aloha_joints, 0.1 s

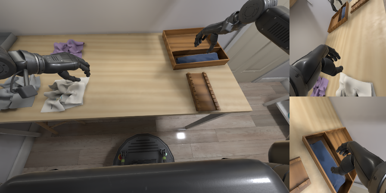R joints 100 59 -86 82 92 -60 -12, 611 -346 105, 0 -9 -100, 84 54 -5, 58, tips 15 10 124, 21 83 126, 4 84 125, -13 84 122, -27 83 111. L joints 78 82 -62 130 88 -52 -10, 430 245 123, 21 0 -98, -57 82 -12, 26, tips 15 -26 124, 21 -67 125, 4 -67 125, -13 -68 121, -28 -69 109. Torso joints 176. Base. Head -3 54. Camera 149 -4 475, 44 -3 -90, -5 -100 1
[1.354, 1.428, -1.081, 2.263, 1.542, -0.906, -0.175, 0.27, 0.015, -0.026, 0.124, 0.021, -0.067, 0.125, 0.004, -0.067, 0.125, -0.013, -0.068, 0.121, -0.028, -0.069, 0.109, 1.743, 1.033, -1.502, 1.429, 1.605, -1.043, -0.216, 0.61, 0.015, 0.010, 0.124, 0.021, 0.083, 0.126, 0.004, 0.084, 0.125, -0.013, 0.084, 0.122, -0.027, 0.083, 0.111, 0.176, 0.000, 0.000, 0.000, -0.055, 0.938]

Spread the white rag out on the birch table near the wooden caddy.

[1.354, 1.428, -1.081, 2.263, 1.543, -0.906, -0.174, 0.27, 0.015, -0.027, 0.124, 0.021, -0.067, 0.125, 0.004, -0.067, 0.125, -0.013, -0.068, 0.121, -0.028, -0.069, 0.109, 1.799, 1.043, -1.523, 1.459, 1.644, -1.047, -0.155, 0.61, 0.015, 0.010, 0.125, 0.021, 0.083, 0.125, 0.004, 0.084, 0.125, -0.013, 0.083, 0.122, -0.028, 0.086, 0.109, 0.175, 0.000, 0.000, 0.000, -0.055, 0.938]
